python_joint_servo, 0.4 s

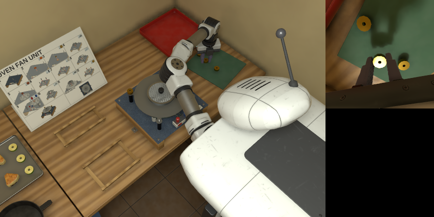R joints 11 102 106 69 73 80 -44, 699 -438 49, 0 0 -100, -54 -84 0, 26. Torso joints 642. Base. Camera -26 486 1311, 42 -37 -83, -66 -75 0
arm.servo_j([0.190, 1.780, 1.856, 1.199, 1.271, 1.388, -0.766])
arm.gripper.move(0.026)
torso.move(0.642)
base.move(0.000, 0.000, 0.000)

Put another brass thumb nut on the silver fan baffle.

arm.servo_j([0.035, 1.907, 1.829, 1.337, 1.179, 1.416, -1.199])
arm.gripper.move(0.001)
